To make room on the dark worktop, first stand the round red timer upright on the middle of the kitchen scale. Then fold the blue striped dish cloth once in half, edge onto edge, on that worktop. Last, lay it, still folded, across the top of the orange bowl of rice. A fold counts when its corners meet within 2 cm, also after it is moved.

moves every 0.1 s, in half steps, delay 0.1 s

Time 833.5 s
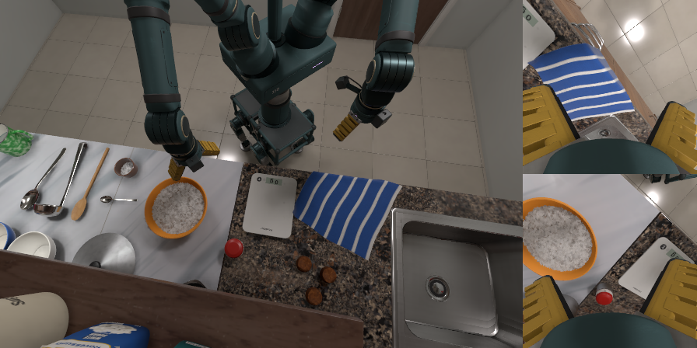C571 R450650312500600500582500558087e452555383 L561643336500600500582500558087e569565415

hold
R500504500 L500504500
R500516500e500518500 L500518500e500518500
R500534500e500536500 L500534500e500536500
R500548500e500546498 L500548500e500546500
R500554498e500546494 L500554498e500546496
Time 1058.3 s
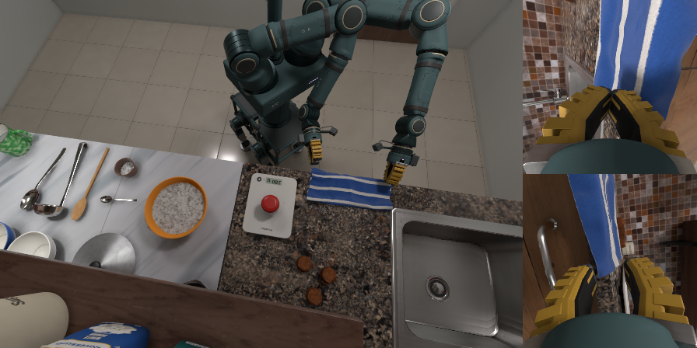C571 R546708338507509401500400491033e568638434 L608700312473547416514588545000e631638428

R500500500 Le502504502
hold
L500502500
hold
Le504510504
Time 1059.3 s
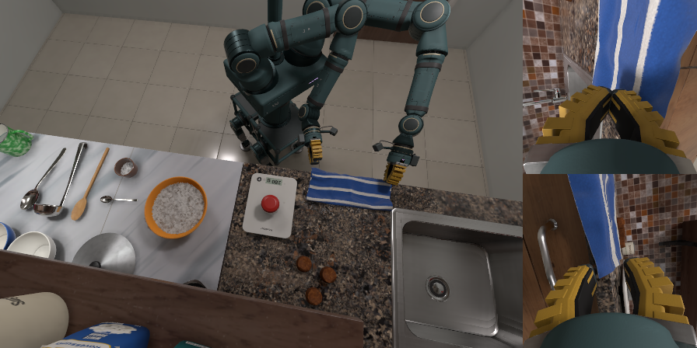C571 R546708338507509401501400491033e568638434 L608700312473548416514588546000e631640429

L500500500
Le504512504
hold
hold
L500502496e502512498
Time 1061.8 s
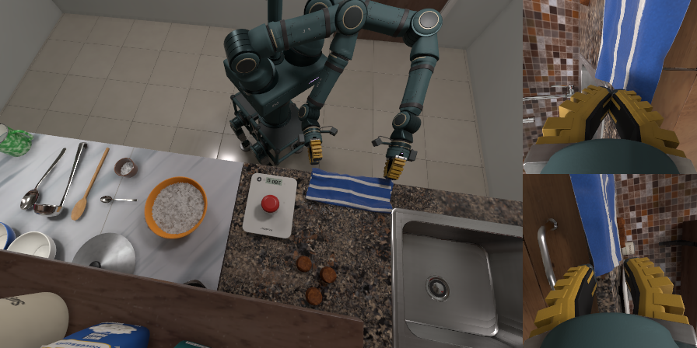C571 R546708338507509401501400491033e568638434 L610701318472531409510595530000e638656439

L512522531469502510500
L511530519471500508526
L509536511473498508500
L507538512473500510500e401668517
L505536510475500510500e410624506
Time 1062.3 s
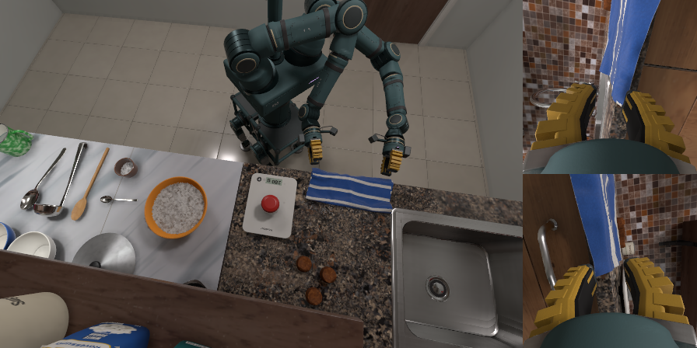C571 R546708338508509401501400491033e568638434 L613708325470503405501600502032e625710456

L502522506484500505500
hold
L500500500
hold
L498500494498498500500
L495500482496494500500
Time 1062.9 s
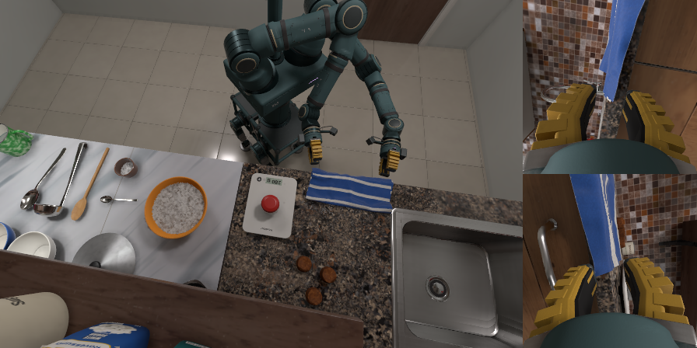C571 R546708338507509401501400491033e568638434 L613711326470495405499600495032e618719456

L492500473496490500500e496498478
L494500468496490502500e500492476
L494498470496492502500e500490476
L494498474e498494478
L497498480
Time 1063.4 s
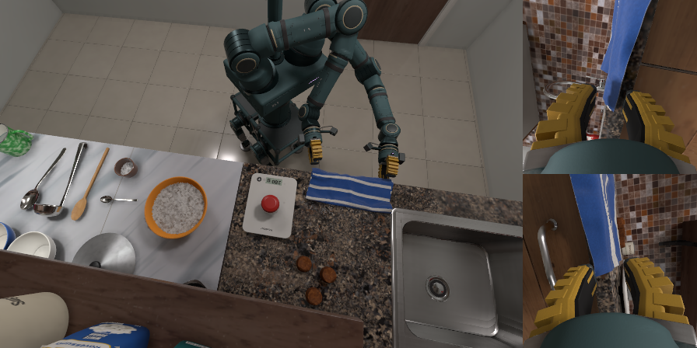C571 R546708338507509401501400491033e568638434 L611711320476491403498600492032e617718451

L499496490
L500494496500500500468
L500492496
hold
L498492494
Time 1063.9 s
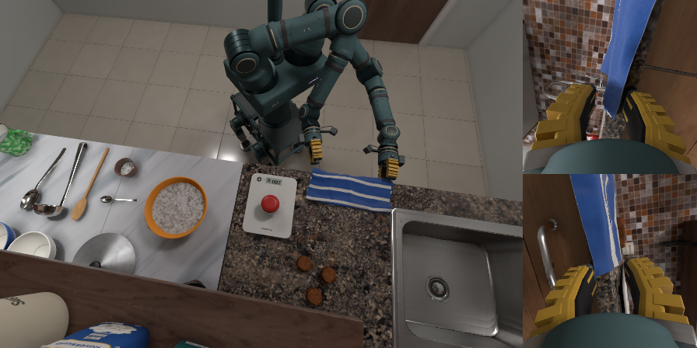C571 R546708338507509401501400491033e568638434 L611710318477492403498600492033e618716450

L498492494
L498494498
hold
L498494500
hold
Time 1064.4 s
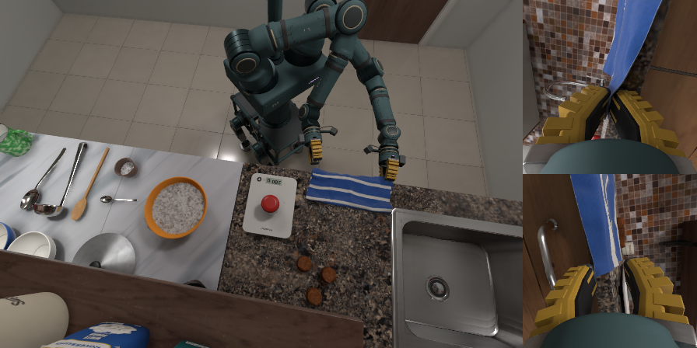C571 R546708338507509401501400491033e568638434 L611709317477492403498600492001e618716449

hold
hold
R501484492516498503467
R503468484532498504500
R502462478540498503500
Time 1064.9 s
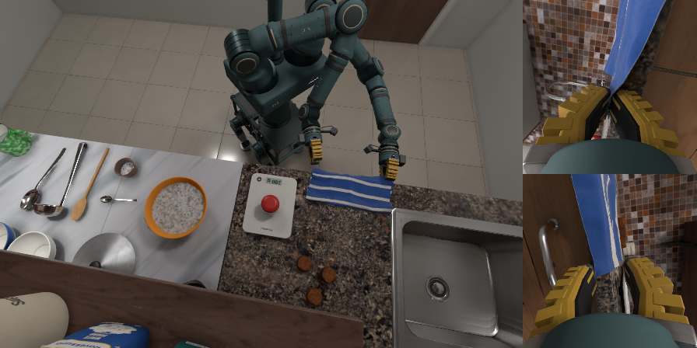C571 R546707338508513401501401487033e567634433 L611709317477491403498600492001e619716449

R502466474538496503500
R499474460534496504500
R498484442528498502500
R497492428522498502500e464454416
R497500426518498503500
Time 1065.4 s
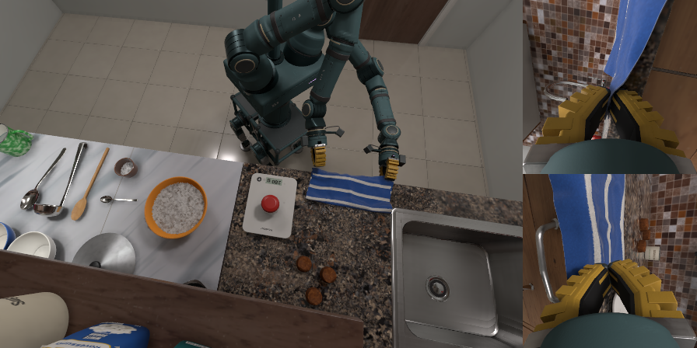C571 R546699328509544410505410457000e555607415 L611709317477491403498600492001e619716449

R495508436514498501500
R495516452510500499500
R498522474504500500500
R501524490
R500518498
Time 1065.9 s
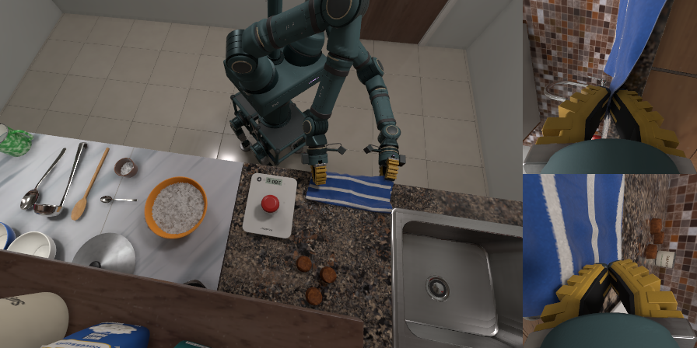C571 R546702314509553416506415447000e551604399 L611709317477491403498600492001e619716449

R500506498
R497504492
R497504486
R497504482
R497504484
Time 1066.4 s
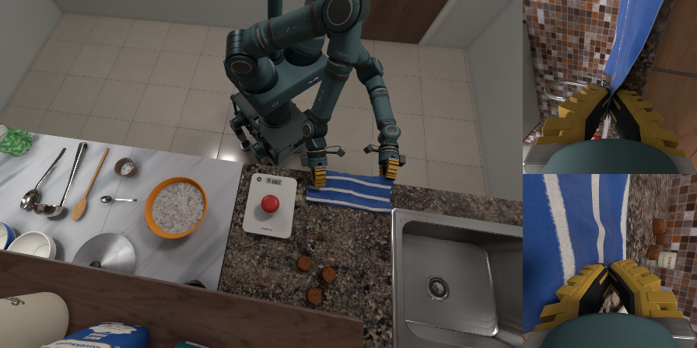C571 R545703312510553416506415447000e551605396 L611709317477491403498600492001e618716449

R497504488
R500502496
R500486502
R501472510498500500500e498484528
R505474536488502499500e520504561
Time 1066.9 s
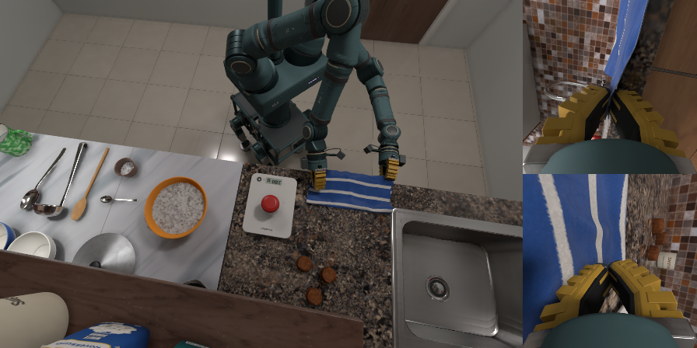C571 R545703311509553416506415447000e550605395 L611709317476491403498600492001e619716449

R506490562476506500500e546534589
R509498574470506498500e556558606
R507502574468506498510e554570614
R505506574468508498506
R505512568468508500515
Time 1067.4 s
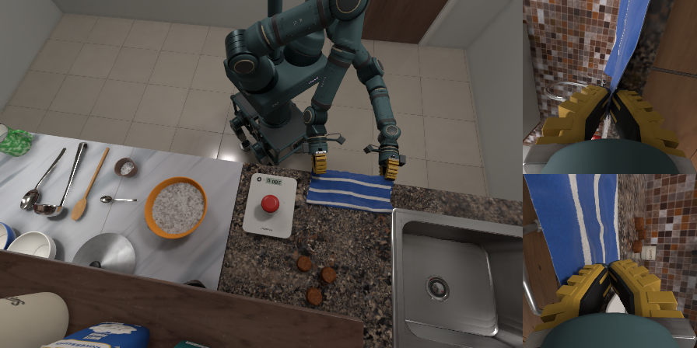C571 R547699327506533406503406467000e562617423 L611709317477491403498600492001e619716449

R502526550466508500500
R500542532462508499525
R497550516462510497500
R497550510466508498500
R494534506478506500500
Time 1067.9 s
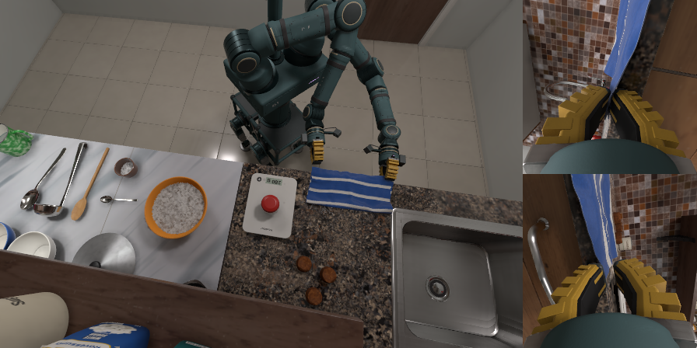C571 R547708337499501400500400499031e568647438 L611709317477491403498600492001e619716449

R498512502
R500502500
hold
R500500500
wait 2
R499496484502502500500e502498494
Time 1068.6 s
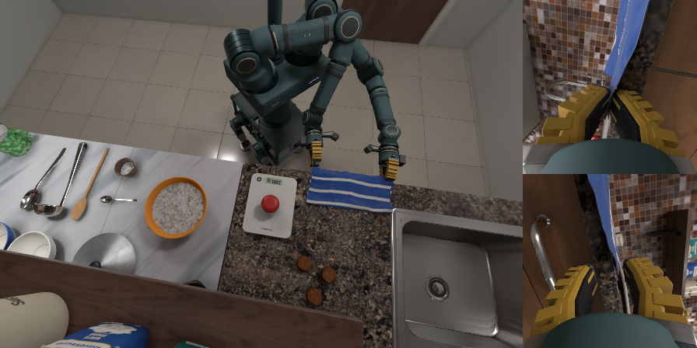C571 R546711338497495400501400505032e569650438 L611709317477491403498600492001e619716449

R498492470502506500500
R496494466502506500500
R496496470
R498498474
R498500478500500500468
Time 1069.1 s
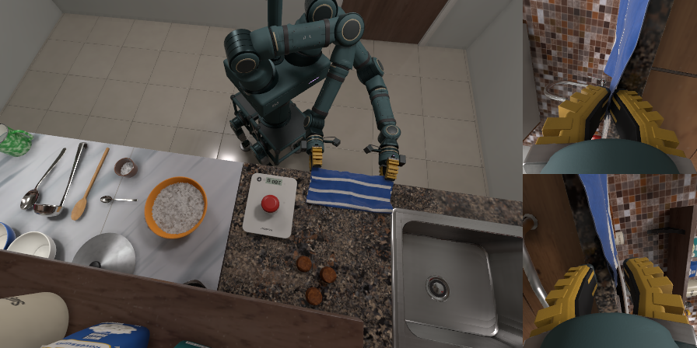C571 R546710331494496400501400504032e569650433 L611709317477491403498600492001e619716449

R499498486
hold
R500496496500500500500
R500494496
hold
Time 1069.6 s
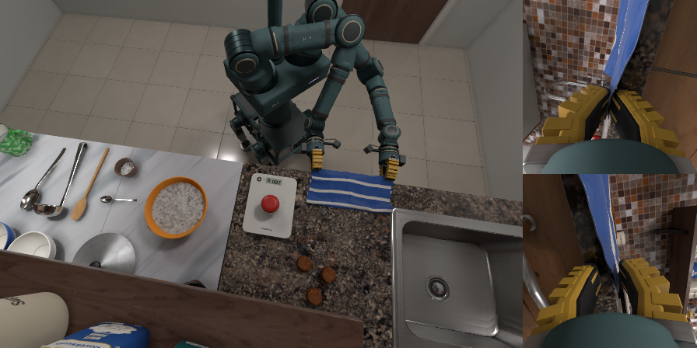C571 R546710329494497400500400503010e570650431 L611709317477491403498600492001e619716449

R498496498
R498496498
hold
R500496498
hold
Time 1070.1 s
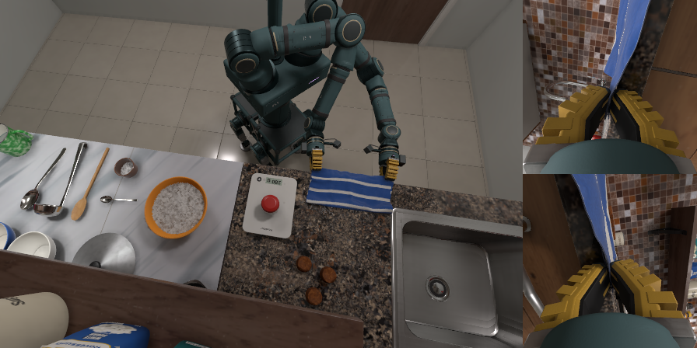C571 R546709329494497400501400503001e570649431 L611709317477491403498600492001e619716449

hold
hold
hold
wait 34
R500482500506498500500 L500484500506500498500
R500464500514498499500 L500466502514502495500
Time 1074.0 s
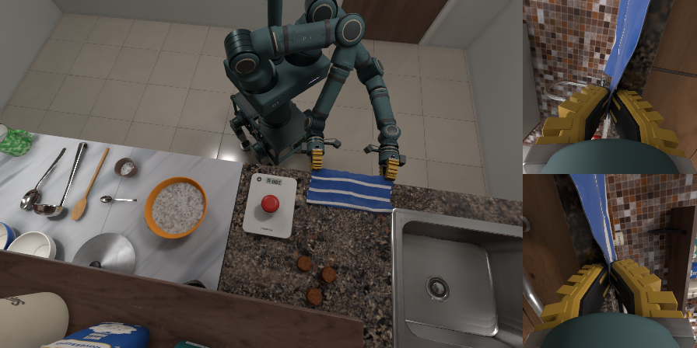C571 R546709329494497400501400503001e570649431 L611709317477491403498600492001e619716449

R500452500518498499500 L498454502518504495500
R500452498520498499500 L498454500520504495500
R499448488522498498500e477412492 L495448488524504494500
R494444476522498498500e472408480 L494444478526502494500
R492442471520498501500e466402470 L492440471526502492500
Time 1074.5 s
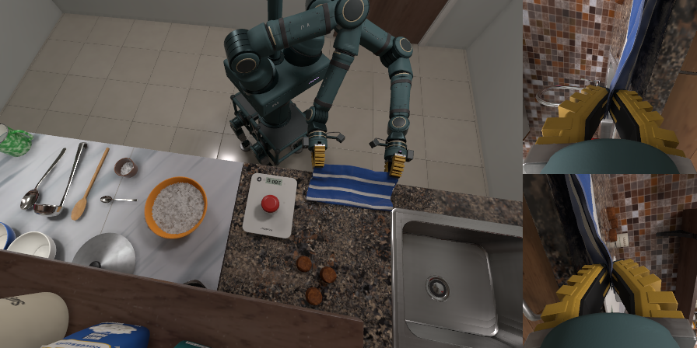C571 R545696327496514401500401486001e564625429 L610696316474510404503600509001e638676444

R492440469520498501500e455400465 L494440468526504492500
R492440469520498499500e450402468 L492438469526504492500
R490438469520498499500 L488436469526502492500
R486436467520498499500 L486436467524502492500
R484436467520498501500 L484436467522504494500
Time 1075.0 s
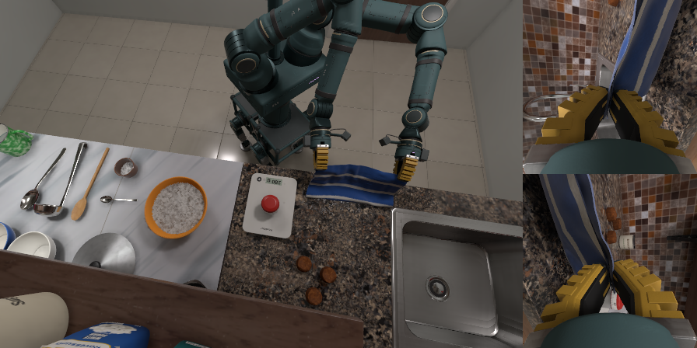C571 R543682320498530405500405470001e554605422 L608682309473530409509595529001e635644434

R484438467518500501500 L482438467522504494500
R484438467516500499500 L482438467520502493500
R481436465518498499500 L479436465520502493500
R482440467516498499500 L482440467520502493500
R490462479510498499500 L488460479
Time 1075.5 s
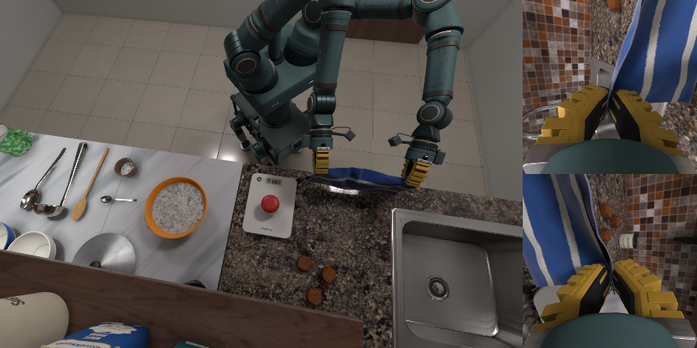C571 R539666311499546411500411454001e538587417 L604666300473548417515588546001e620621423

R497486492
hold
hold
hold
hold
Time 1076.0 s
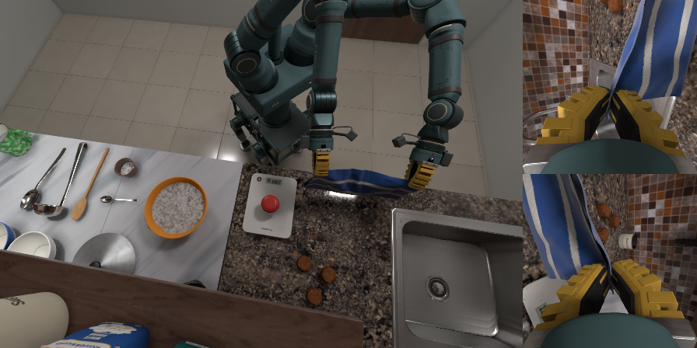C571 R538661308500550413500413450001e533583416 L602661297473553419517585550001e616616419

hold
L500500500
hold
hold
hold
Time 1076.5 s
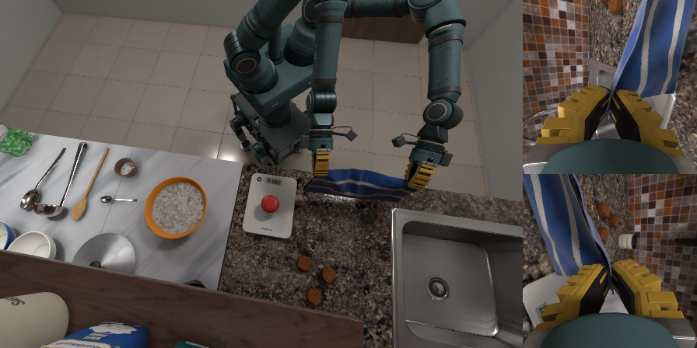C571 R538661308500550413500413450001e533583416 L602661297473553419517585550001e616616419

hold
hold
hold
hold
hold
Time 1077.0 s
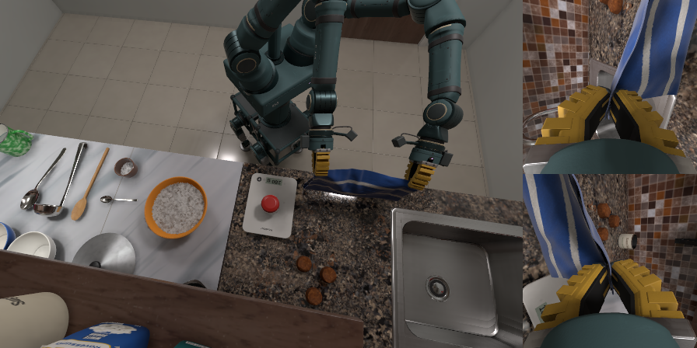C571 R538661308500550413500413450001e533583416 L602661297473553419517585550001e616616419

hold
hold
hold
hold
hold
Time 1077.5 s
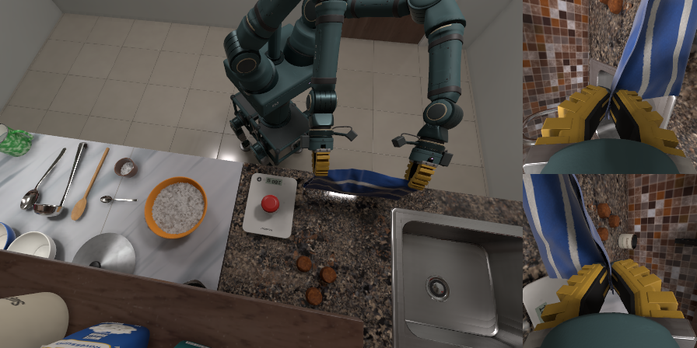C571 R538661308500550413500413450001e533583416 L602661297473553419517585550001e616616419

hold
hold
hold
hold
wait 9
R461486491500502500500 L461486493502502500500
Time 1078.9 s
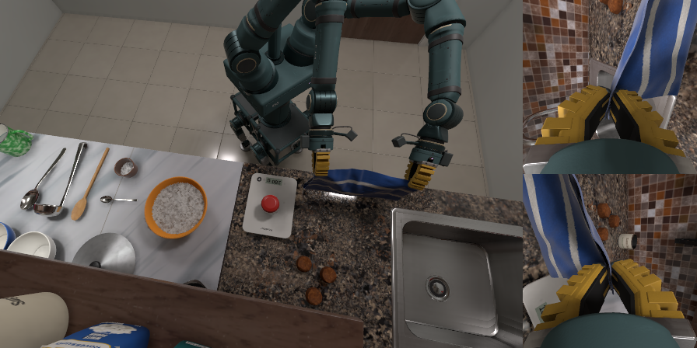C571 R538661308500550413500413450001e533583416 L602661297473553419517585550001e616616419

R422472482502502500500 L423472487504504500500
R396466475502502500500 L396462481506504498500
R398468477 L401466483506504498500
R406468479e414464476 L405470485504504500500
R402470477e410470478 L403472485502504500500
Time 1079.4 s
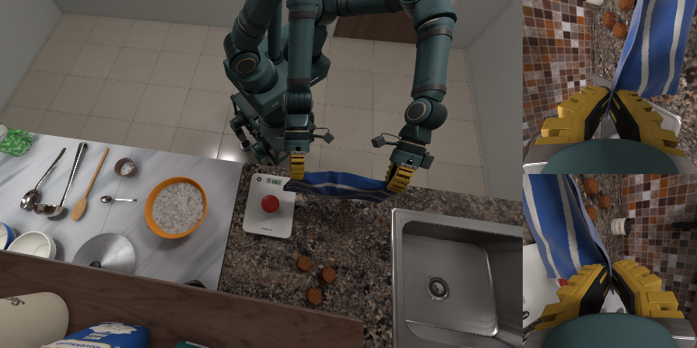C571 R517653303499551414499414449001e517574410 L582654294471556422520583552001e605608415

R394474478e402472477 L393474486500504500500
R388480478e392476474 L391480486498504500500
R392486478e390484476 L393488488
R388492478498500500500 L389494488496502502500
R386494478 L385496490494504502500
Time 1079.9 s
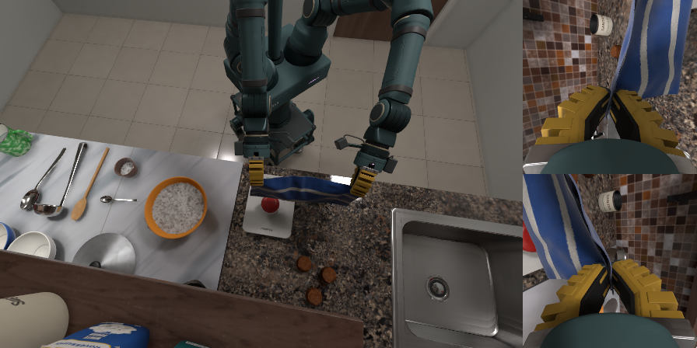C571 R490648298499551414499414449001e490567403 L554648290469555423521583551001e589601409

R386496478496498500500 L389498490494504502500
R390496478 L391496490494502502500
R390498478 L391498490494502502500
R386498480498500500500e447512488 L387498492494502502500
R386498480496498500500e459512485 L393498490494502502500
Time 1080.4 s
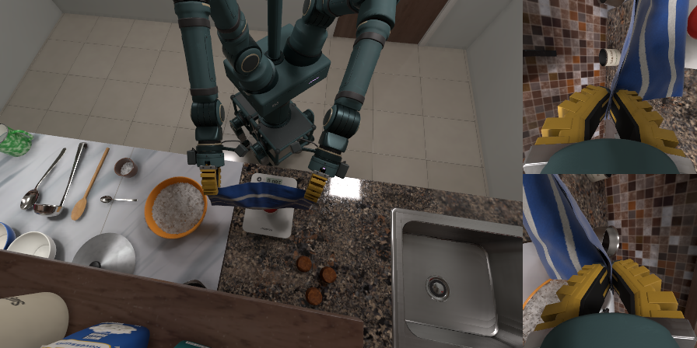C571 R460647291500549413500413451001e463569400 L525648287465551421520586546001e570599403

R388498480e461514481 L393498488494502502500
R396502477498496500500e456518479 L399502487494502502500
R400502475498496500500 L401504487492502503500
R406506477498496500500 L409508487492502503500
R414506476498496500500e425532489 L413508486490502505500
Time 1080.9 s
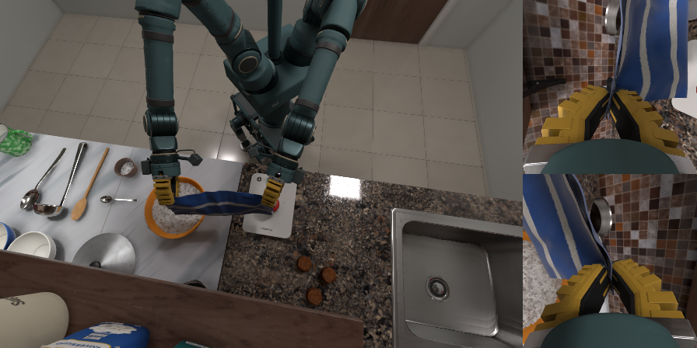C571 R430648285503547412501412453001e448575393 L495648284462544419519590540001e545603398

R420506478498496500500e416540500 L421508486490500505500
R418504476496496500500e414546502 L421508486490500505500
R420506476496494500500e426546497 L421508486492500505500
R420506474498494500500 L421508484492500505500
R420508476498494500500 L421510484490502503500
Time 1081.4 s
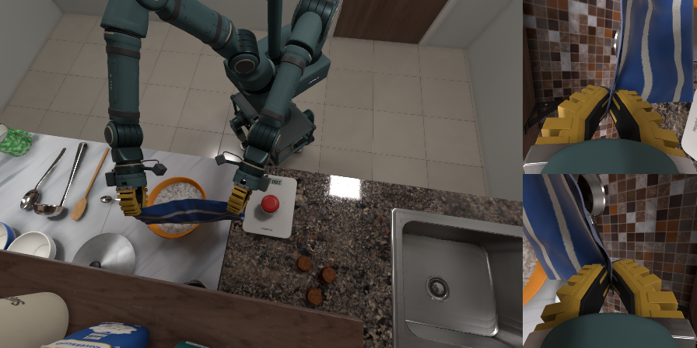C571 R411649279506545411503411455001e431584393 L476650280461537416516593534001e531611396

R422508476498494500500 L421510486490502503500
R424512477 L427512487492500505500
R443522488500496502500 L444522496
R462532501502496502500 L462534505
R481538513502496502500 L483538515502500498500
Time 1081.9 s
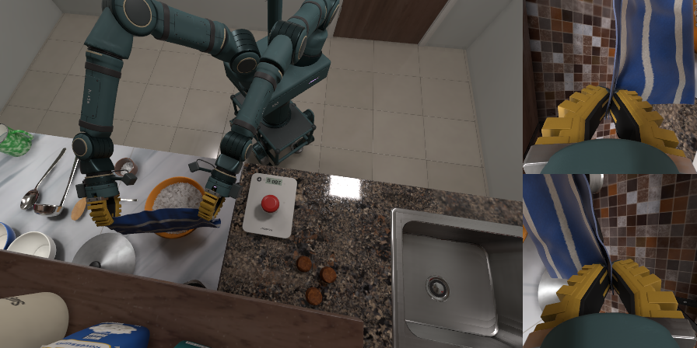C571 R392654274510545411505411456001e420595388 L458655277459531414513595528001e515626394

R494540523 L496540522504500498500
R498544534500498500500 L498540532504500498500
R499540538 L499542538506500498500
R499542542500498500500 L497542544506500498500
R499542544 L499542544506500498500
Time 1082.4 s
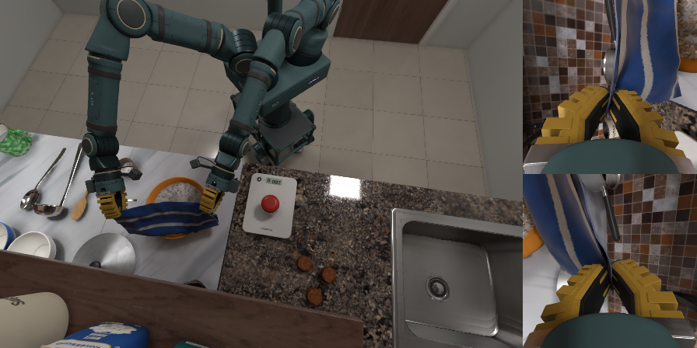C571 R391664282512545412507411455001e414599391 L457665285460535415515594532001e511623398

R499542544500498500500 L497542544506500496500
R497542544 L499540542506500496500
R499544544500496500500 L497542544508500497500
R499542544 L499542542508500497500e481488519
R499540542 L497540542506500498500
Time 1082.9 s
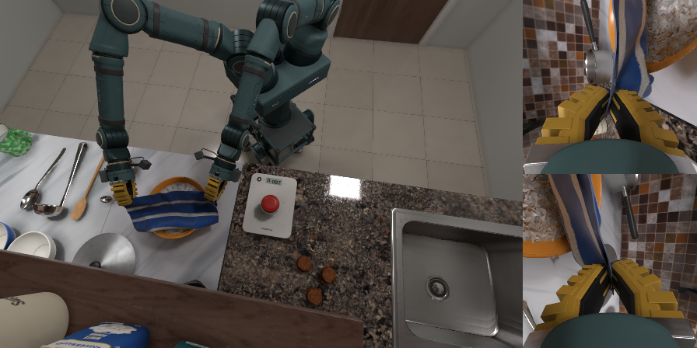C571 R390675293514545412508411455001e409602399 L456676296461541418517591537001e508616403

R497536540502498498500 L497538540504498498500
R499532538 L497532538504496498500
R500526534500498500500 L498526532504496498500
R500522530 L498520528504494498500
R500518524500496500500e496502506 L498516524502494498500
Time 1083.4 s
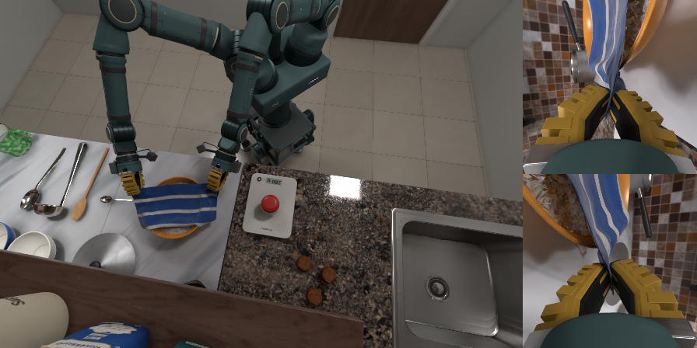C571 R390684303515545412508411455001e405605405 L455685306463545418518590541001e501615409

R499510516 L497512516502496500500
hold
hold
hold
hold
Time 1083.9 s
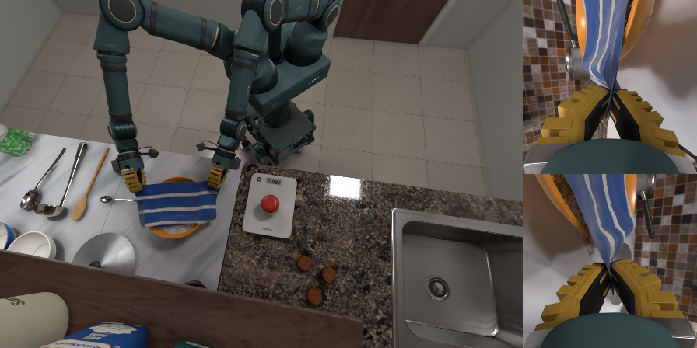C571 R390686306517546413509411455001e405606406 L455687309466546418517589542001e498615412

hold
hold
hold
R500502500
hold
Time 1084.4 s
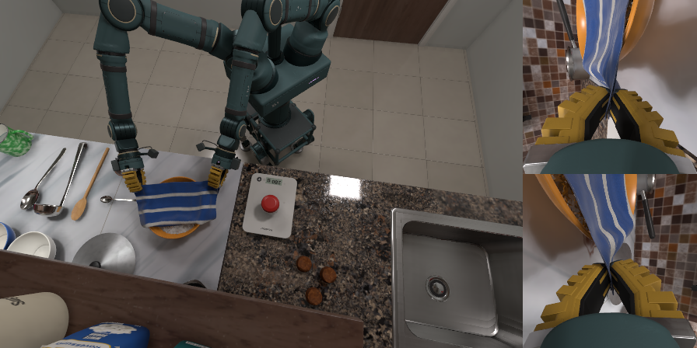C571 R390686306517546413509411455001e405606406 L455687309466546418518589542001e498615412

R500500500
hold
hold
hold
hold
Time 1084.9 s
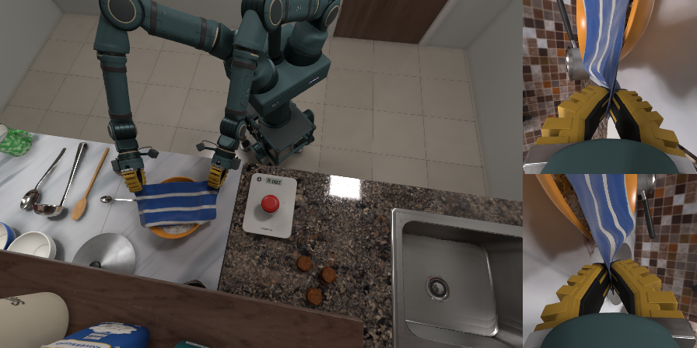C571 R390686306517546413509411455001e405606406 L455687309466546418518589542001e498615412

hold
hold
hold
hold
hold
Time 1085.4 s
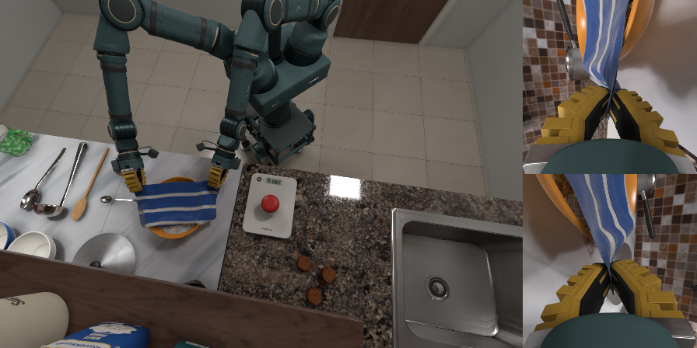C571 R390686306517546413509411455001e405606406 L455687309466546418518589542001e498615412

hold
hold
hold
hold
hold
